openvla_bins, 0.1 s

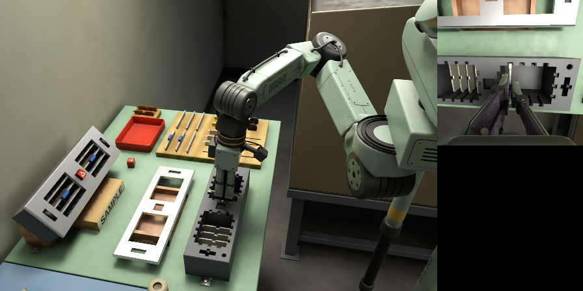R 15 109 918, -8 82 56, 20 -54 82, 2. Base. Camera 706, -2 -80 -61

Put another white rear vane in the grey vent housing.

128 131 130 127 130 125 0 128 128 128
